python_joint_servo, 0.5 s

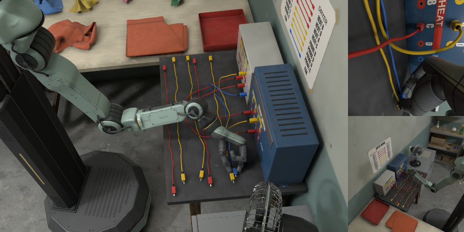R joints -4 20 92 -35 -64 -26, 738 -102 19, 16 -75 -64, 98 22 -2, 5, tips 17 39 149, 21 72 151, 8 53 89, -13 48 80. Torso joints 592. Base. Camera 713 -761 1222, -16 58 -80, 98 17 -7
arm.servo_j([-0.061, 0.353, 1.605, -0.603, -1.119, -0.455])
arm.gripper.move(0.005)
arm.move_thumb(0.017, 0.039, 0.149)
arm.move_index(0.021, 0.072, 0.151)
arm.move_middle(0.008, 0.053, 0.089)
arm.move_ring(-0.013, 0.048, 0.080)
torso.move(0.592)
base.move(0.000, 0.000, 0.000)

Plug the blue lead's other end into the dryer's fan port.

arm.servo_j([-0.055, 0.350, 1.597, -0.597, -1.108, -0.453])
arm.gripper.move(0.000)
arm.move_thumb(0.020, 0.054, 0.145)
arm.move_index(0.023, 0.055, 0.146)
arm.move_middle(0.008, 0.053, 0.086)
arm.move_ring(-0.013, 0.049, 0.077)
